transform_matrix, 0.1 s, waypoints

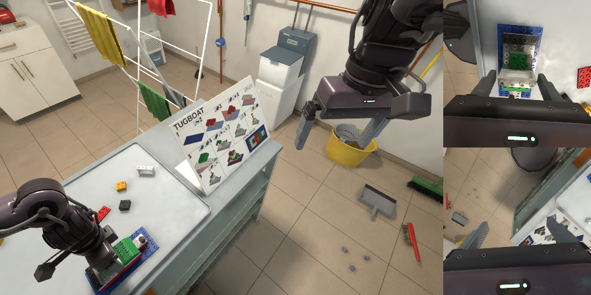R 387 -217 424, 0 0 -100, 0 100 0, 110. L 298 293 82, 0 0 -100, 73 69 0, 78. Base. Camera 133 -2 702, 66 -3 -75, -4 -100 0
right matrix: -1.000 0.000 -0.002 0.387 0.000 1.000 -0.001 -0.217 0.002 -0.001 -1.000 0.424; gripper: 0.110
left matrix: -0.688 0.726 -0.003 0.298 0.726 0.688 -0.002 0.293 0.001 -0.004 -1.000 0.082; gripper: 0.078
base: 0.000 0.000 0.000

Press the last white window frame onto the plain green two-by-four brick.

right matrix: -1.000 0.000 -0.001 0.387 0.000 1.000 0.000 -0.217 0.001 0.000 -1.000 0.423
left matrix: -0.684 0.730 0.003 0.298 0.730 0.684 0.003 0.293 0.000 0.004 -1.000 0.112
